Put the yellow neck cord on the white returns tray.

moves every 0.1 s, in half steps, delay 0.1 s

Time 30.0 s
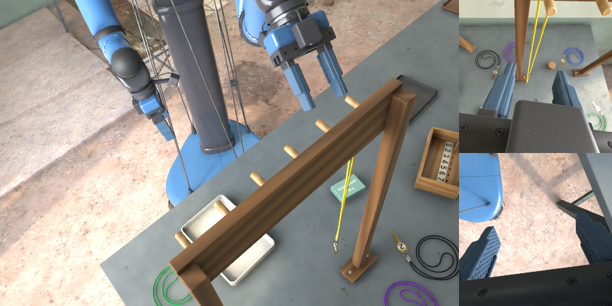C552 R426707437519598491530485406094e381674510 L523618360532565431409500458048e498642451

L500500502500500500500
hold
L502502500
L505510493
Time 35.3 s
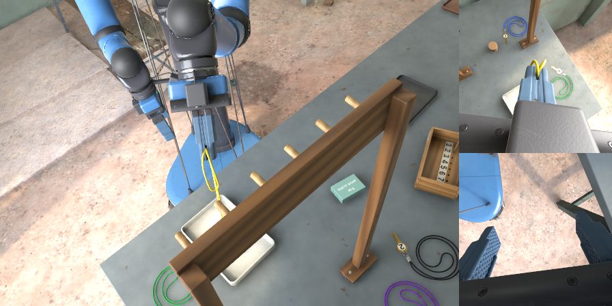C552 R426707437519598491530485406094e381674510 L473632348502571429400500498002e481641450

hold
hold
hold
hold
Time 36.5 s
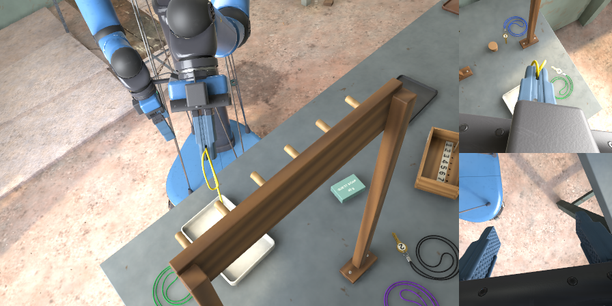C552 R426707437519598491530485406094e381674510 L473632348502571429400500498002e481641450

hold
hold
hold
L497512503
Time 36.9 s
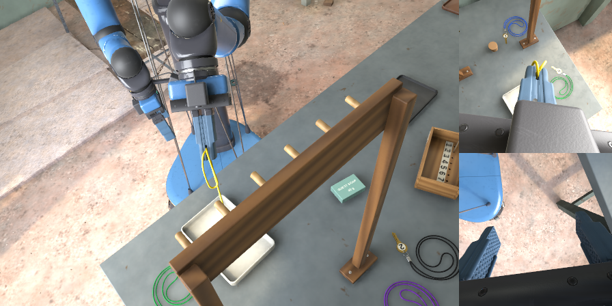C552 R426707437519598491530485406094e381674510 L473632348502571429400500498002e481641450

L491528508
L487548515
L480560523
L471558535
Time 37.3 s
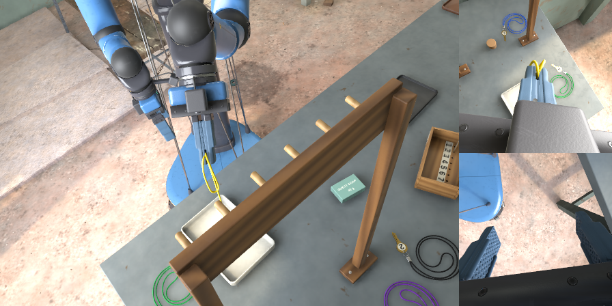C552 R426707437519598491530485406094e381674510 L472638349502571429400500498002e480645454

L462548545
L454534555
L451522559
L451522557
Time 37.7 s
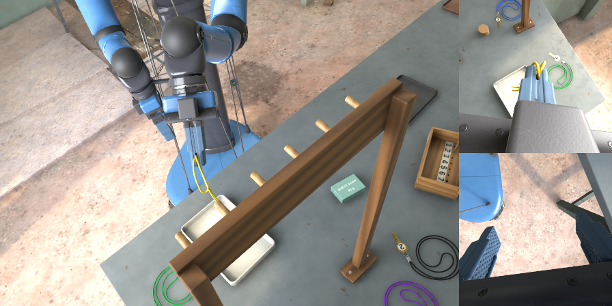C552 R426707437519598491530486406094e381674510 L464648359501570429400500498002e478653464

L454530553
L471552535
L486572513
L498582488
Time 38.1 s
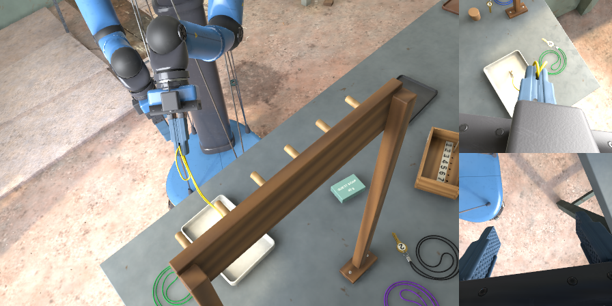C552 R426707437519598491530485406094e381674510 L454658370502570429400500498002e475661475

L504584472
L511582457
L517580445502500502500
L529576443504500501500
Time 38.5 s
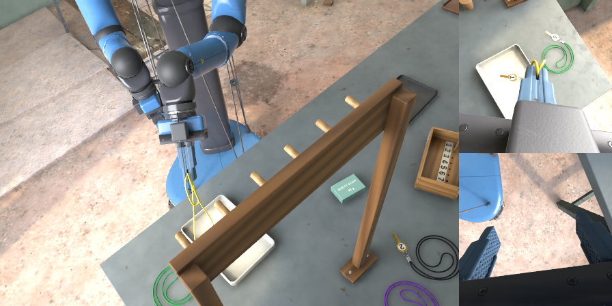C552 R426707437519598491530485406094e381674510 L455674364502571429400500498002e477662476

L542576446506500501500
L548576449506500501500
L550576457506500501500
L549578481508500500500
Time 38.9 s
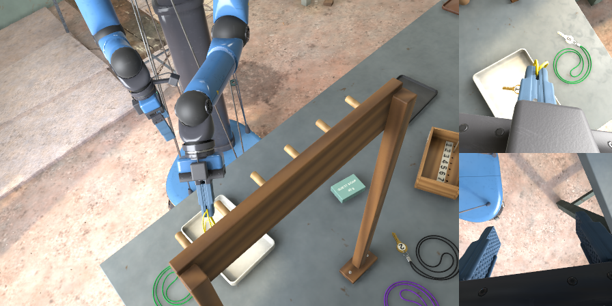C552 R426707437519598491530485406094e381674510 L464694351502574433400500498002e480657467

L545584511508500500500
L526588535508500500500
L506584548510500500500
L481572545508500500500
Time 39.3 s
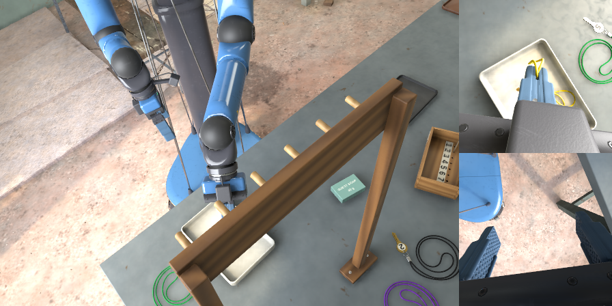C552 R426707436519598491530486406094e381674510 L472711353501578438400500498002e483658469

L465562538508500498500
L465546526506500499500
L475530516
L490514508
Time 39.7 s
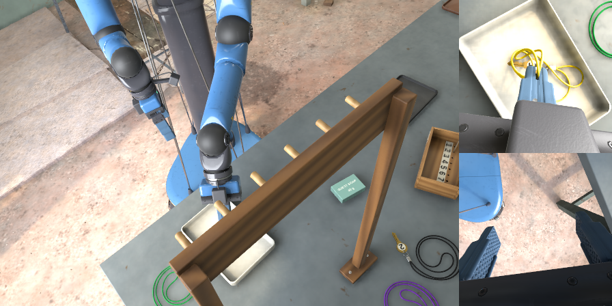C552 R426707437519598491530485406094e381674510 L466724361502581442400500498002e481660472

L497504505502500502500
hold
hold
hold
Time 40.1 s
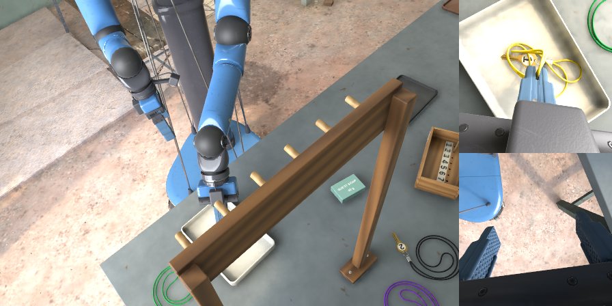C552 R426707437519598491530485406094e381674510 L464726362501582443400500498002e480660472

hold
hold
hold
hold
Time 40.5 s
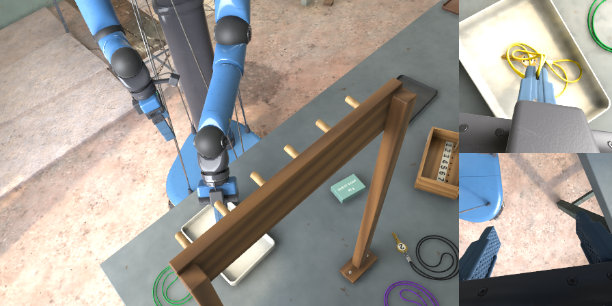C552 R426707437519598491530485406094e381674510 L464726362501582443400500498002e480660472

L500500500500500500521
hold
hold
hold
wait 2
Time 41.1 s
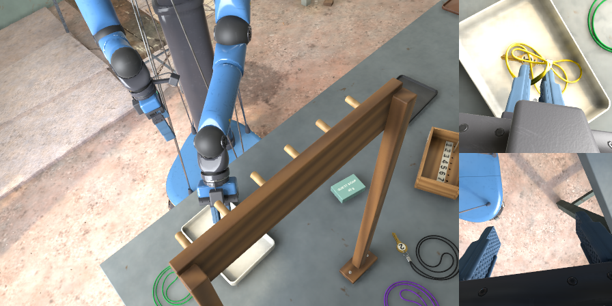C552 R426707437519598491530485406094e381674510 L464726362501582443400500498023e480660472

L500492502
L501478504
L499458506
L498438511
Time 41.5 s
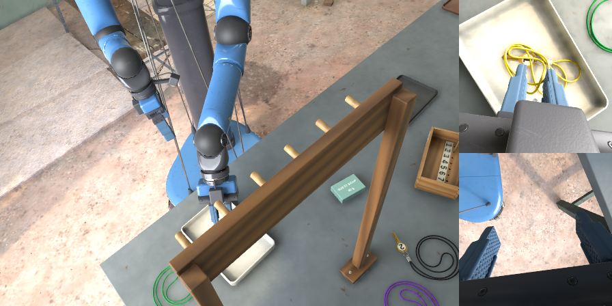C552 R426707437519598491530485406094e381674510 L464724362501582443400500498023e480660473

L498422521496500499522
L499412533489500498500
L500412541485500499540
L501418545485500499540
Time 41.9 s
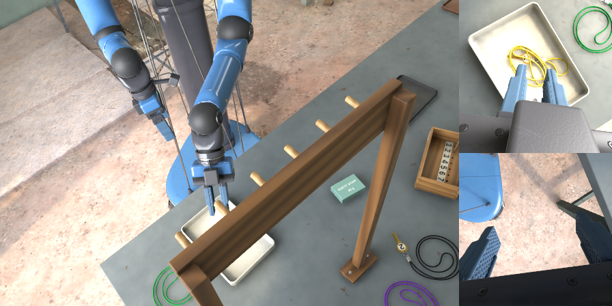C552 R426707437519598491530486406094e381674510 L464705368501579439400500498030e482666483

L500434541487502499538
L498454529490502500500
L499472516494500501500
L501488506
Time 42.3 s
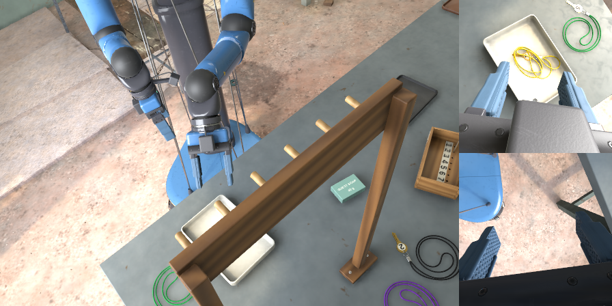C552 R426707437519598491530485406094e381674510 L464693376501574432400500499063e483669490

hold
hold
hold
hold
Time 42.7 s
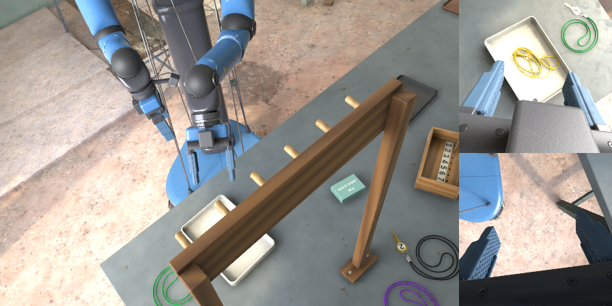C552 R426707437519598491530485406094e381674510 L464692376501573432400500499075e483669491

hold
hold
hold
hold
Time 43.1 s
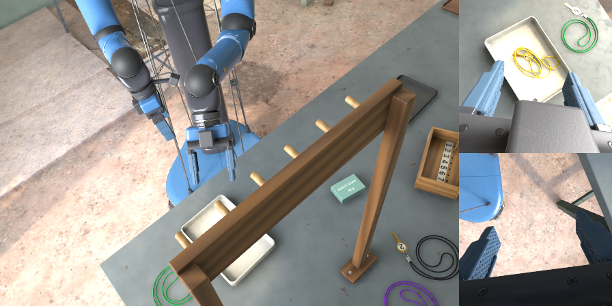C552 R426707437519598491530485406094e381674510 L464692376501573432400500499075e483669491

hold
hold
hold
hold
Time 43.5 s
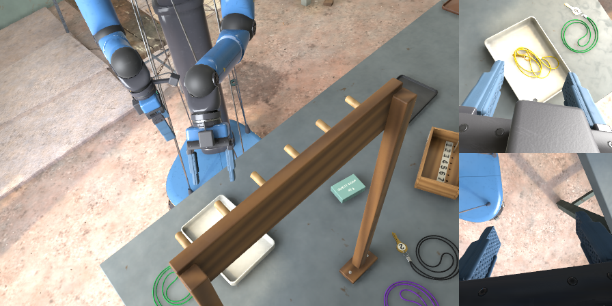C552 R426707437519598491530485406094e381674510 L464692376501573432400500499075e483669491

done
